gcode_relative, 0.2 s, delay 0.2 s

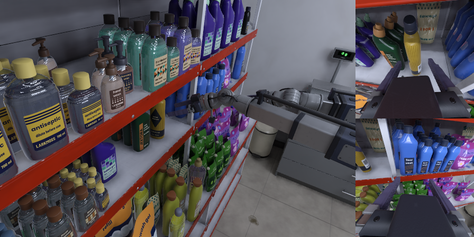R 674 -145 171, 88 -22 -42, -24 -97 0, 80. L 886 104 164, 87 18 -45, 20 -98 0, 74. Camera 435 888 701, 40 -74 -54, -86 -51 6

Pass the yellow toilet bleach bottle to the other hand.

T2 G91 G1 X28.4 Y6.5 Z0.3 A0.0 B0.3 C0.0 S74.0
